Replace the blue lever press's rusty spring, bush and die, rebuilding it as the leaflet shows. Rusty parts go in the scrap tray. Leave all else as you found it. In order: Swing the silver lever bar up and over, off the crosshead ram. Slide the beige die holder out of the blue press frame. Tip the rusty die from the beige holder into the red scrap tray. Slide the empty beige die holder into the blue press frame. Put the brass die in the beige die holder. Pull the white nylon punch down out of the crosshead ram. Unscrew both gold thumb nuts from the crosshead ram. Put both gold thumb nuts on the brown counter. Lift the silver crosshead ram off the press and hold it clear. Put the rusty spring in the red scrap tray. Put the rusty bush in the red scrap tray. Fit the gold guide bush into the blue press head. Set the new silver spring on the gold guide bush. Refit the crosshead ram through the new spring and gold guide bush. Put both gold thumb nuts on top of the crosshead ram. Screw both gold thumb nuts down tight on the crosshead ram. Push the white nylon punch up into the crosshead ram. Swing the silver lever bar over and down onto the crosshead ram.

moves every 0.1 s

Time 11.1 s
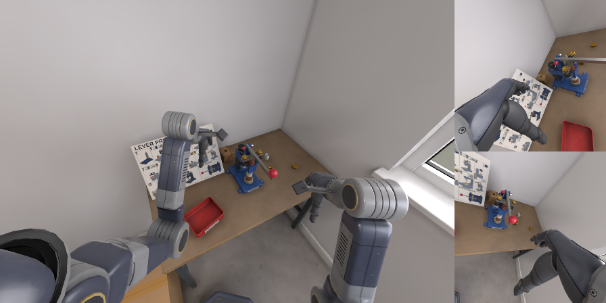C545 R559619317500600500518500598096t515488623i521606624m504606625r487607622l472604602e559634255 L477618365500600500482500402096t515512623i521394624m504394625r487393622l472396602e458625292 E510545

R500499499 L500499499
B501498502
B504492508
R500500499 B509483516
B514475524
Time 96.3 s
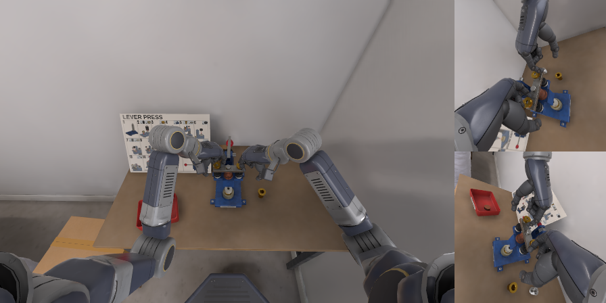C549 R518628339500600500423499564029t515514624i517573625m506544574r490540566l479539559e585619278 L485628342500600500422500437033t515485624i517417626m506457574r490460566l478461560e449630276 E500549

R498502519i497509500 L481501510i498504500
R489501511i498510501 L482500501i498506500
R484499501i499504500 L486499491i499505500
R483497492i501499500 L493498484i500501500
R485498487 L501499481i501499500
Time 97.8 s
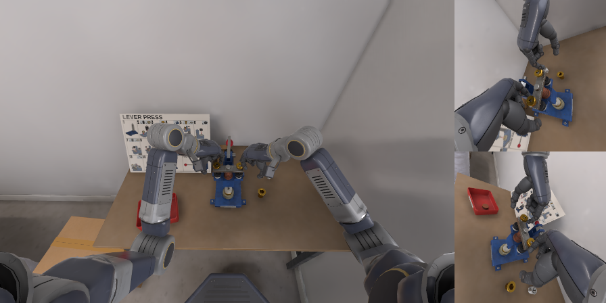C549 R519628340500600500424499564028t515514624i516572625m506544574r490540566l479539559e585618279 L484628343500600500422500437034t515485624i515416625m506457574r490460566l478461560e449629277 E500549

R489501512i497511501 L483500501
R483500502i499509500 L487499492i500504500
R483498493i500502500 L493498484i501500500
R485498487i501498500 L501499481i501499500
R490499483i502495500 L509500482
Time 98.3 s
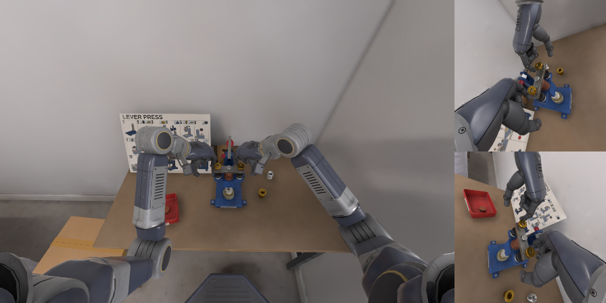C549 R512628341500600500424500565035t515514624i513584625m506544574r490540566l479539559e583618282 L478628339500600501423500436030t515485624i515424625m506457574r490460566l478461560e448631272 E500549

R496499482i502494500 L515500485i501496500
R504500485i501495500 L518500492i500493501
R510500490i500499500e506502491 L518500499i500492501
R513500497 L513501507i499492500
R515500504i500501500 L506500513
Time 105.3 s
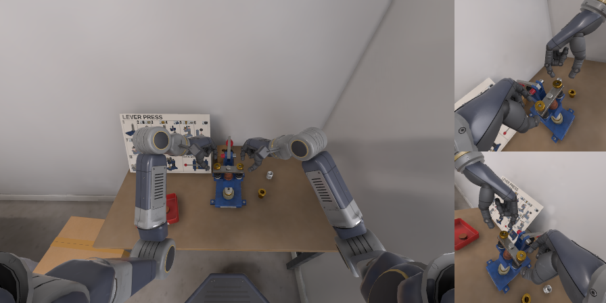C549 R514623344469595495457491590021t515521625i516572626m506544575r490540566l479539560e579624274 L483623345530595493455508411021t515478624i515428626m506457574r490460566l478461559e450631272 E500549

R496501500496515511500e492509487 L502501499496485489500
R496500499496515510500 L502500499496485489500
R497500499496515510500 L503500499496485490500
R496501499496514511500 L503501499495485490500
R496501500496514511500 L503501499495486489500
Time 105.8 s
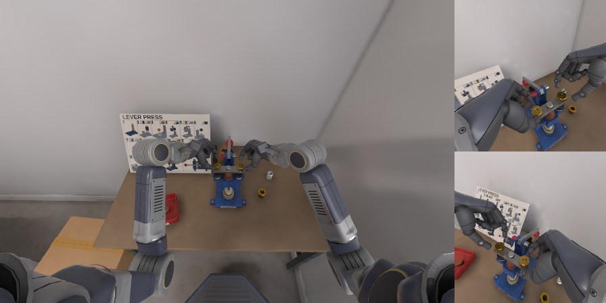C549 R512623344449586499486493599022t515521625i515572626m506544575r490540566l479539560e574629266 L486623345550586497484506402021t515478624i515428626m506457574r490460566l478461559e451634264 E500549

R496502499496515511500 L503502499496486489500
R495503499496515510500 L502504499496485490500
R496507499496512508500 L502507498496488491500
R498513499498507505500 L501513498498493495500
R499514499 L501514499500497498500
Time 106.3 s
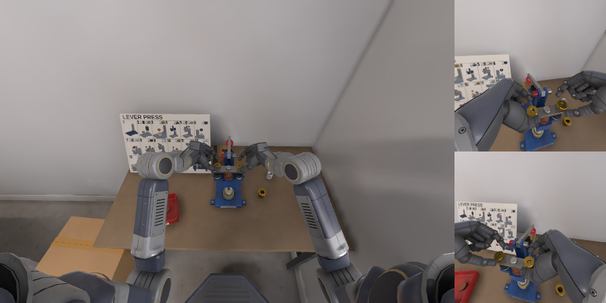C549 R509625345437577506508499600022t515521625i515572626m506544575r490540566l479539560e566634257 L487625345564577504506500400021t515478624i515428626m506457574r490460566l478461559e450636256 E500549

hold
R500501499500500500500
hold
hold
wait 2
L499499498
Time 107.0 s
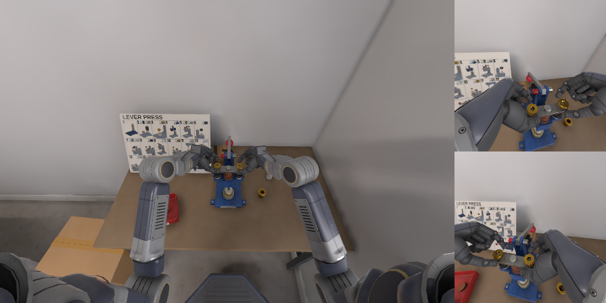C549 R509628345436577506510500600022t515521625i515572626m506544575r490540566l479539560e565634256 L488628346564577505507501400021t515478624i515428626m506457574r490460566l478461559e449636254 E500549

hold
hold
hold
R502500499t500509500i500491500 L499500499499500500500t500492500i500508500
R503500499t500505499i500496499 L499501498t500497500i500504500
R503500499t501513497i501488497m500500498r500500498l500500498 Lt500489498i501511498m500500498r500500498l501500499
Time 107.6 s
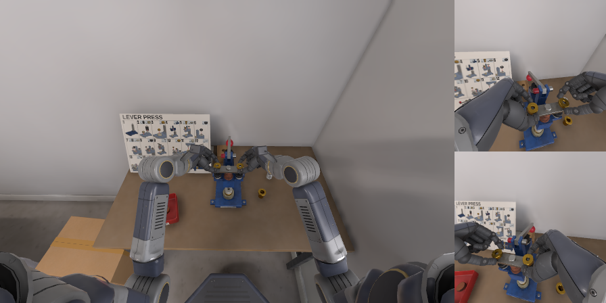C549 R510628345436577506510500600013t515527624i516567625m506544575r490540566l479539560e565635255 L487629345564577504507500400014t515474624i515433626m506457574r490460566l478461559e449636254 E500549

R501500499t500505500i500494500m500500499r500500499l501500500 Lt499500500i500506500m500499500r499500500l501500500
Rt500501500i500498500 Lt500501500i500501500m500500501r500500501
Rt500510497i501489497m500500499r500501499l500501499 Lt501491498i501509497m500500499r500500499l500500499
Rt502521493i503480492m500500497r500500497l500500497 Lt502480494i503518493m500500497r500500497l500500497
Rt502524491i504478491 Lt503475491i504523491
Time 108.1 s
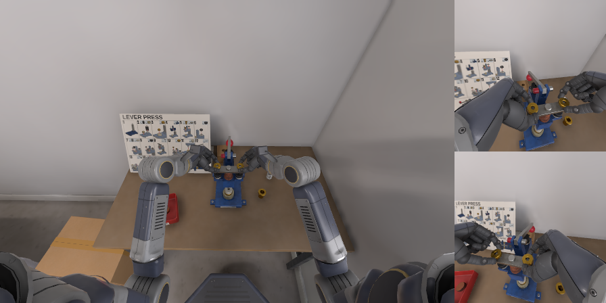C549 R510629345436577506510500600010t516529624i516564625m507544572r490540563l479539557e565635255 L487629345564577504507500400010t515472624i516436625m506456572r490460564l479461557e449636253 E500549

R500498499t502525491i504477491m500500497r500500497l501500497 L500498499i503521492m500500497r500500497l501500497
R500497499m500500497r500500497 L500497499t502476492i503522492m500500497r500500497
R500497499t503524492m500500497l501501498 L500497499m500500497l501499498
R500497499m500500497r500500497l500500498 L499497499m500500497r500500497l500500498
R500497499
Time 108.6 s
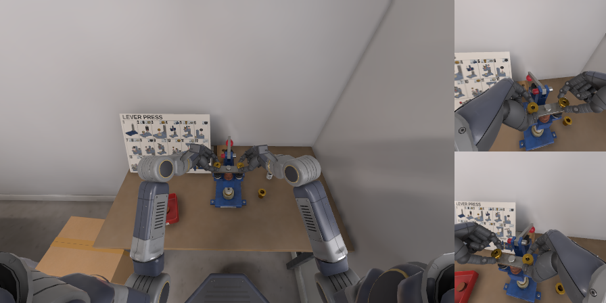C549 R510628345436577506510500600009t514529624i517564625m507544567r490540560l479540554e565634256 L487628345564577504507500400010t515471624i518436625m506456568r490460560l479460554e449636254 E500549

Rm500500497r500501497l500500498 L500498499t504477492i502523491m500500497r500499497l500500498
R500498499 L500498499
R500497499 L500497499m500500497l500499498
Rt504524491m500501498r499501499l500501499
Lt503476492m500499498r500499499l500499499
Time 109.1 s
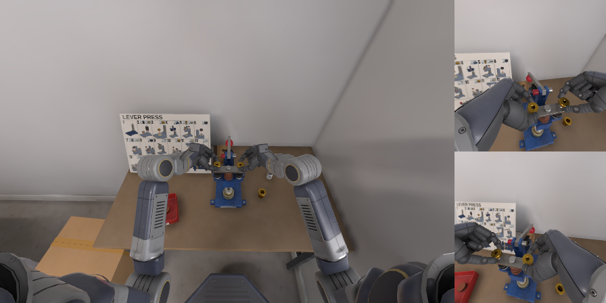C549 R510627345436577506510500600010t514529624i517564625m507544564r490541557l479540552e566634257 L487627345564577504507500400010t516471624i518436625m506456564r490459557l478460551e450636255 E500549

hold
Rt505524491r500502499l500501499
R500498499t505523492i502478492 L500498499t503478493i501521492r499499499l500499500
R500493499t504521493i502480493 L500493499t503480493i501520493
R500488497t503519494i502481494 L500488496t503481494i501518494r500499499
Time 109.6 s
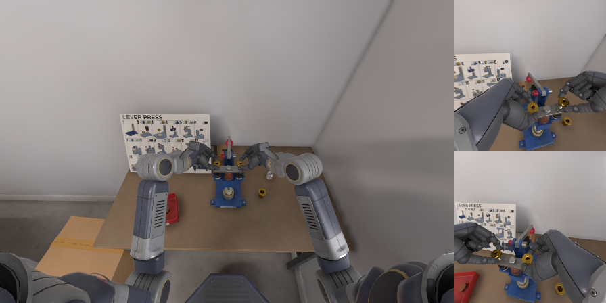C549 R510625345436577506510500600010t517530624i516564625m507545563r490543556l478542551e566634257 L487625345564577504507500400010t517471624i515436625m506455563r490458556l478458551e450636255 E500549

R504491485t501518494i502482494 L498491483t502482494i503517494
R509500472 L497499468t501483495i503516495
R511514465t501517495i503483494 L496512459
R510527465t501516495 L496524459t500484495
R507539473i503483495 L497537467
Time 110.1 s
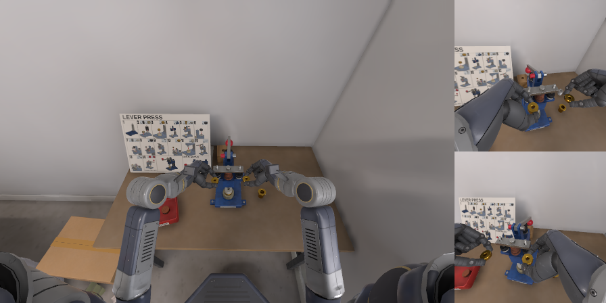C549 R515632331436576507510499600010t517529624i515564625m507545563r490543556l478542551e551637239 L486631328564577505508500400010t517471624i516436625m506455563r490457556l478458551e445637239 E500549

R505547483t500516495 L497546477i502515495
R504551487i502484495 L498551483
R504552487e463485475 L499552484
R504551486e471487482 L499552483
R505550486e481490487 L499551483e486489476
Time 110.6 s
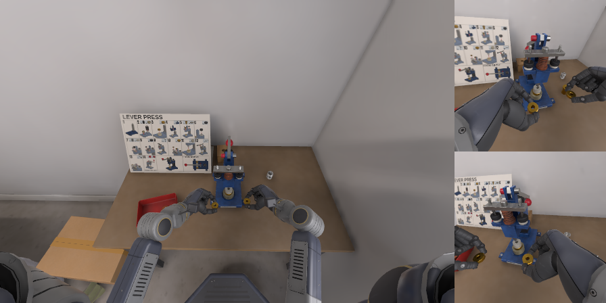C549 R518659323436576506510500600010t516530624i515565625m507545563r490543556l478542551e527630221 L485659319564577504507499400010t517471624i516436625m506455563r490457556l478458551e437631216 E500549

R505550486e488492491 L499551483
R504549487e493495494 L498550484
R504543490e497498498 L499544486t500485496
R503535493 L499537490
R502525496 L500527495
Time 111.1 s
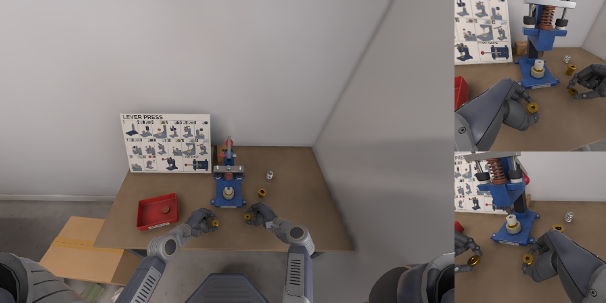C549 R520683318436577506510500600010t516530624i515565625m507545563r490543556l478542551e524628219 L484683312564577504507500400011t516471624i516436625m506455563r490457556l478458551e431628210 E500549

R500517498 L500518498
R500509499 L500509499
hold
hold
R501499499t500515496
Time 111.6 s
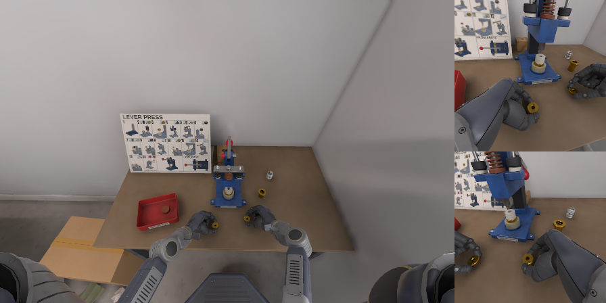C549 R519686318436577506510500600010t516530624i515565625m507545563r490543556l478542551e525628220 L484687312564577504507500400011t516472624i516436625m506455563r490457556l478458551e431628211 E500549

hold
hold
L501500500
hold
hold
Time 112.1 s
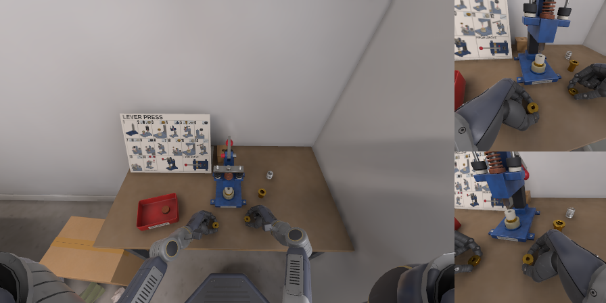C549 R520686318436577506510500600010t515529624i515565625m507545563r490543556l478542551e525628219 L485687312564577505507500400011t516472624i516436625m506455563r490457556l478458551e431628211 E500549

L500499500
hold
Rt501509498i502491498 Lt500491498i501508498
Rt500501500i500499500 Lt500499500i500501500
Rt500499500i500501500 Lt500501500i500499500
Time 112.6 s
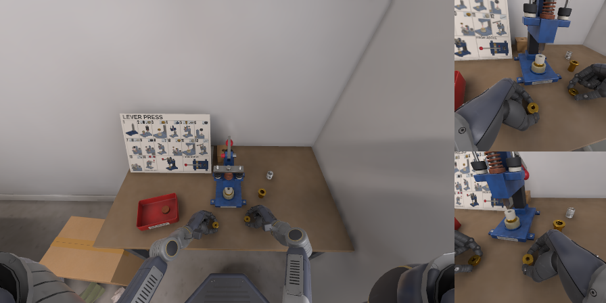C549 R520686318436577506510500600012t515528624i515566626m507545563r490543556l478542551e525628219 L484687312564577504507500400012t516473624i515435625m506455563r490457556l478458551e431628212 E500549

Rt500498500i500502500 Lt500502500i500497500
Rt500497500i500503500 Lt500503500i500497500
Rt500493500i500507500m500500502r500499502l500499501 Lt500507500i500493500m500501502r500501502l500501501
Rt500493500i500507500m500499506r500498504l500499504 Lm500501506r500501504l501502503
Rm500498507r500497505l500499503 Lt499504500i500495500r500502507l501502506
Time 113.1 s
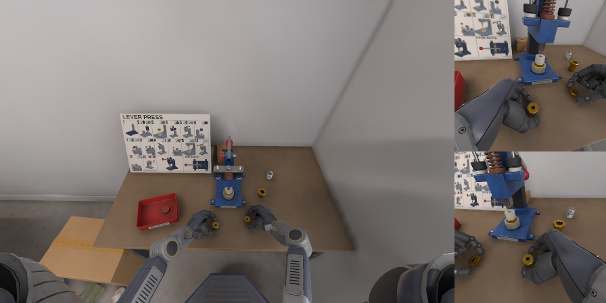C549 R520686318436577506510500600023t514521624i515573626m507544567r490541559l478540553e525628220 L484687312564577504507500400023t516480624i515428625m506456567r490459559l478460553e431628212 E500549

Rm500499507r500499506l501499505 Lm500500506l500500504
Rm500500505l500500503 Lm500500506r500500503l500500502
Rm500501504r500500504l500500503 Lr500500502l500500502
Lm500500503r500500502
Rr500500502l501500501
Rr500500501l501500501 Lr500500502l500500501
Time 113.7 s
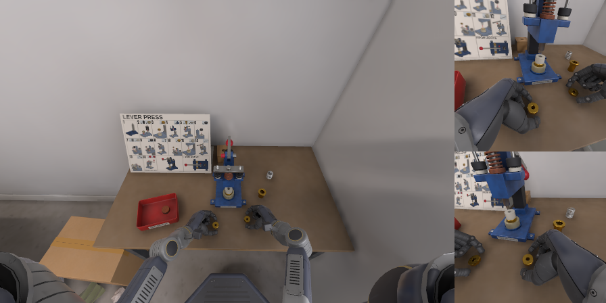C549 R520686318436577506510500600025t514520624i515574626m507544574r490540565l478540558e525628220 L484687312564577504507500400024t515480624i515426625m506456574r490460564l478460558e431628212 E500549

R500495500 L500495499
R500485500l500499501 L500486499
R502472502 L498474501l501501501
R508459507 L494462505
R513452512500499501500 L490455510500501500500
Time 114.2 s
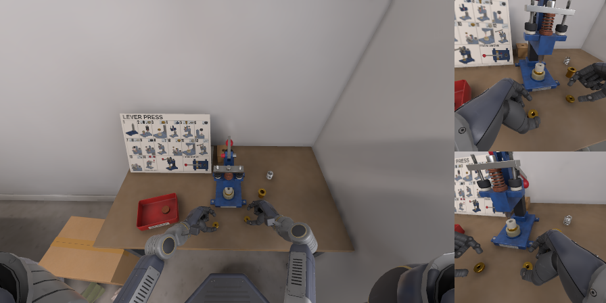C549 R520677319436577506510500600025t514519624i515574626m507544574r490540566l478539559e525628219 L484678313564577505507500400024t515480624i515426625m506456574r490460566l479461559e432628210 E500549

R516450516500498501500e517512518 L487452514
R516451519500498500500e524514524 L486452515500501500500
R514451520500498500500 L485452516500501500500
R507451522500497501500 L486453516500502500500
R497452524500497501500 L487453517
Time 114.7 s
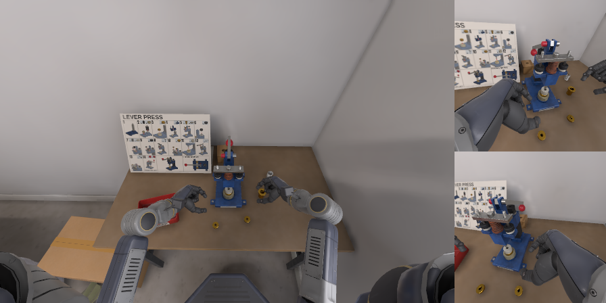C549 R528648330436577504506500600025t514519624i515575626m507544574r490540566l478539559e540635232 L475650321564577504506500400024t515480624i515426625m506456574r490460566l479461559e438632218 E500549

R487455526500497500500 L490454521500502500500
R478460528500497500500 L497457527500502500500
R476468526 L506464532500503500500
R479477519500499501500 L515474537500503500500
R485485511 L519483535500503500500
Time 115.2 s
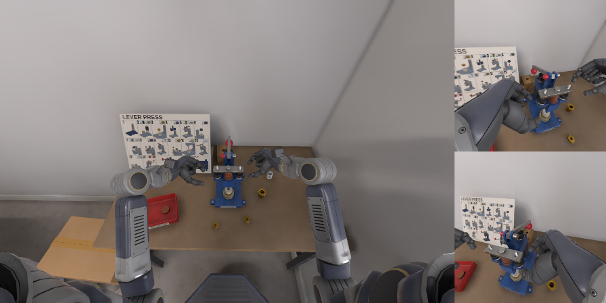C549 R519630343436577501502500600025t514519624i515575626m507544574r490540566l478539559e564635254 L474630335564577501502500400024t515480624i515426625m506456574r490460566l479461559e449637248 E500549

R493493504 L518490525
L513496514500501500500
L506498506
L501499501
hold
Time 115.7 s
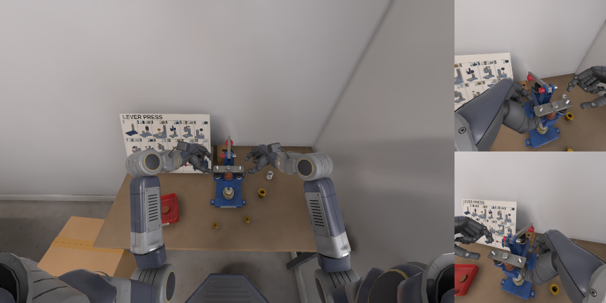C549 R516627345436576501501500600025t514519624i515575626m507544574r490540566l478539559e565634257 L481627345564577499499500400024t515480624i515426625m506456574r490460566l479461559e453635258 E500549

hold
hold
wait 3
L499500498
hold
hold
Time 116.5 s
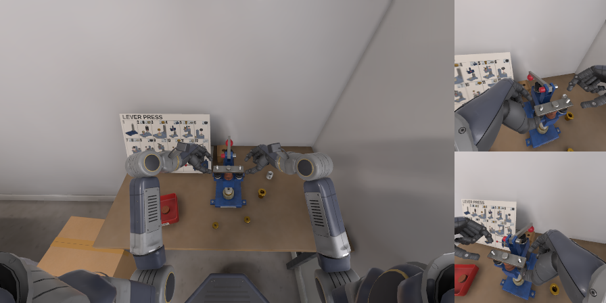C549 R516627345436576501501500600025t514519624i515575626m507544574r490540566l478539559e565634256 L481627345564577499499500400024t515480624i515426625m506456574r490460566l479461559e452635257 E500549

hold
R494506499 L506506499
R488512498 L511512499501500500500
R486515498501499500500 L513514498
R488513498 L511512498
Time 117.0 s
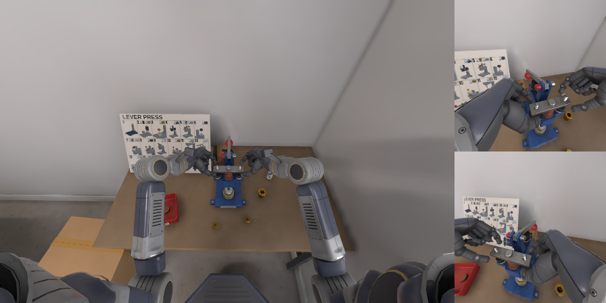C549 R511632345435576500500500600025t514519624i515575626m507544574r490540566l478539559e563635254 L486632345564577500499500400024t515480624i515426625m506456574r490460566l479461559e452636254 E500549

R493508499 L506507499
hold
hold
L500500499
Rt501504500i500495500 Lt500496500i500504500
Rt500512500i500487500 Lt500488500i500511500
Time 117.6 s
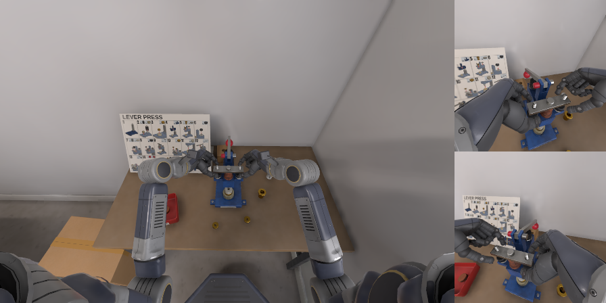C549 R510634345435576501500500600021t515522624i515572626m507544574r490540566l478539559e562636253 L486634345564577500499500400021t515478624i515428625m506456574r490460566l479461559e451636252 E500549

R500499499t500512500i500487500 L500499499t500488500i500511500
Rt500510500i500493500 Lt500495500i500506500
Rt501502499i501493498 Lt501494498i501506498m500500499r500500499l500500499
Rt502512496i503484495m500500498r500500498l501500499 Lt501484495i502515495m500500497r500500497l500500498
Rt502521492i504475490m500500497r500500497l501500497 Lt503475491i504523491l501500497
Rt502525491i504473489m500500497 Lt502476491m500500497r500500497
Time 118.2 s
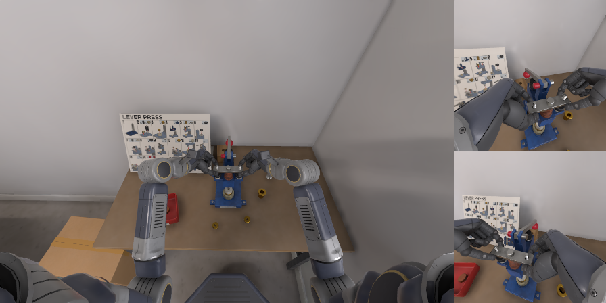C549 R510634345436576501501500600010t515528624i515564626m507544573r490540564l479539558e562635253 L487634345564577500499500400010t515471624i516436625m507456572r490460564l479461557e451636252 E500549

Rt502525491m500500497r500500497l501500497 Lt502475491i503524491m500500497r500500497l501499497
R499498498500500500500m500500497r500500497 Lm500500497
Rt503526491i489474489m500500497l500500498 Lt503475491m500500497r500500497l500500498
Rt504521492i491490495m500500497r500500497l500500498 Lm500500497r500500497l500500498
R503504502i494488494m500500497l500500498
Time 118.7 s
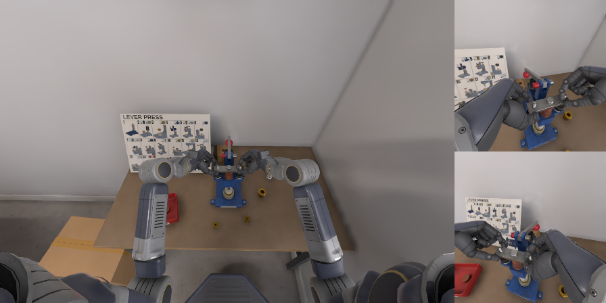C549 R509632345434576501500499600000t516540621i520551622m507544568r490540560l479539554e562635254 L487634345564577500499501400009t516470624i515435625m507456567r491460559l479460554e452636253 E500549

Rt502513495i500486494m500500497r500501497l500501498 Lm500500497r499499498l500499498
Rt503515494i502486494m500500497
R508508501i502487494m500500497l500501499 L499498500
R507506501t501512496i500491496m500501498r499501499l500501499 L499496500t501476491m500499498r500499498l500499499
R505501501t498507498i496495498 L499494500
